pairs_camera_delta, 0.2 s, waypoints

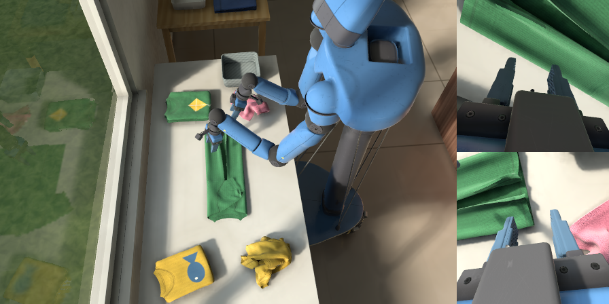R 25 -190 2003, -32 58 75, -1 -79 61, 48. L -81 -33 1961, -14 54 83, 41 80 -44, 48. Base. Camera 1676, -5 -56 -83

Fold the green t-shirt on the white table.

R: position x=+4 y=+14 z=+11 rotation rx=-4.2 ry=+2.0 rz=-4.2 | L: position x=-9 y=-20 z=+16 rotation rx=-3.4 ry=+4.3 rz=+3.9 | base forward=+0 left=+0 turn_left=+0.0
